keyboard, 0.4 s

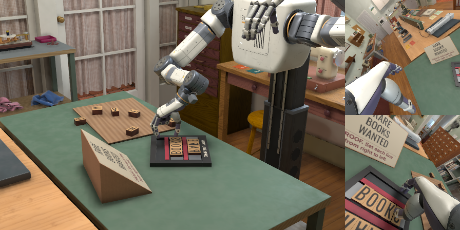R -15 687 1522, 0 100 1, -100 0 -4, 50, tips 15 14 124, 24 79 126, 6 79 126, -10 40 66, -22 39 60. L 245 244 1220, 0 100 0, 80 0 60, 96, tips 15 12 123, 21 -106 124, 4 -106 125, -13 -107 122, -28 -104 102. Base. Camera 744, 0 37 93, 100 -1 0

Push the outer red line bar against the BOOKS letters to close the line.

R> a45 f8 s30 e1
